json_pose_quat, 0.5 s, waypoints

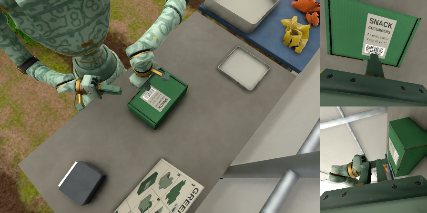R 479 -15 166, 69 72 -1, 1 -2 -100, 14. L 514 97 126, 7 2 -100, 27 -96 0, 0. Base. Camera 830 -68 813, -29 22 -93, 58 82 1
{"right": {"position": [0.479, -0.015, 0.166], "rotation": [0.650, -0.663, 0.258, -0.267], "gripper": 0.014}, "left": {"position": [0.514, 0.097, 0.126], "rotation": [0.004, -0.990, -0.138, -0.036], "gripper": 0.000}, "base": [0.000, 0.000, 0.000]}

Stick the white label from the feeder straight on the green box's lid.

{"right": {"position": [0.484, -0.070, 0.178], "gripper": 0.048}, "left": {"position": [0.499, 0.144, 0.143], "rotation": [0.003, -0.989, -0.142, -0.051], "gripper": 0.039}}
